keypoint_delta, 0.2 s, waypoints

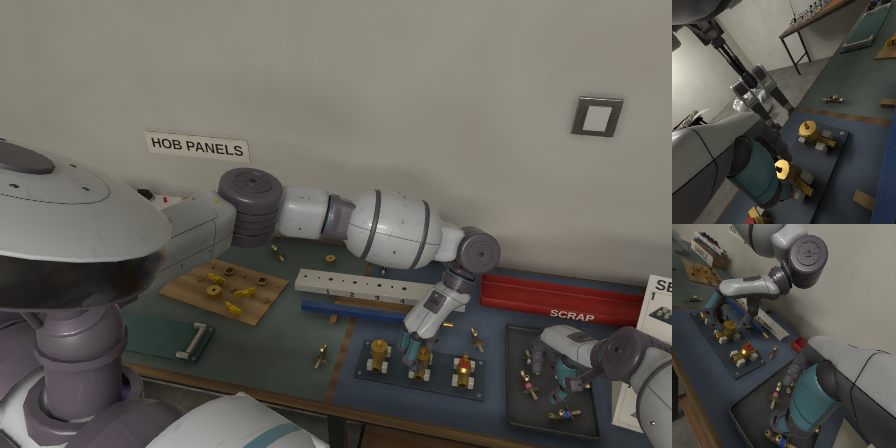R 372 856 655, -8 99 9, -19 -11 98, 28, tips 21 24 153, 22 91 155, 9 54 93. L 154 895 760, 1 100 -1, 73 -1 69, 26, tips 22 -36 153, 34 -81 155, 8 -84 154. Base. Camera 954, -2 59 81, 100 3 0

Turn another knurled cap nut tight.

R500500500498500504500501495t500501500i500499500m500500500 L503500498488500490504500517t500486496i499508498m500506498 B500500500
